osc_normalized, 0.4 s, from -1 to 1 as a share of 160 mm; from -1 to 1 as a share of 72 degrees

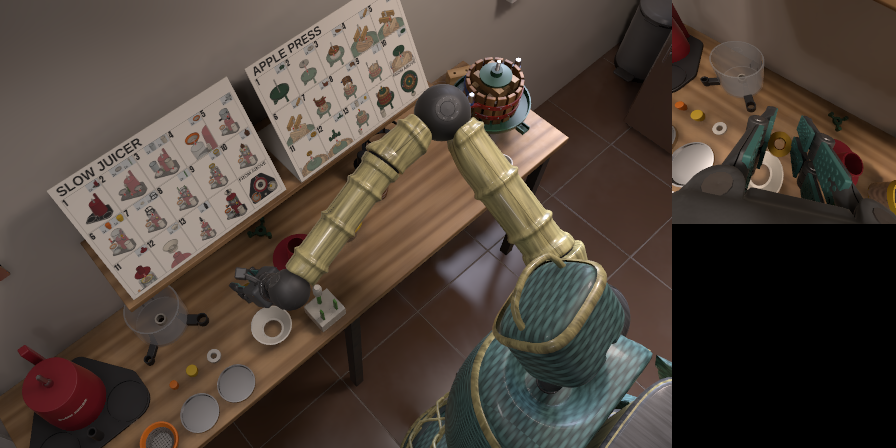R 698 207 979, 67 11 -73, 16 -99 0, 29. Base. Camera 65 444 2323, 38 -32 -87, -71 -70 -5

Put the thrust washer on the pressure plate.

[0.000, 0.000, 0.000, 0.000, 0.000, 0.000, 0.72, 0.000, 0.000, -0.151]
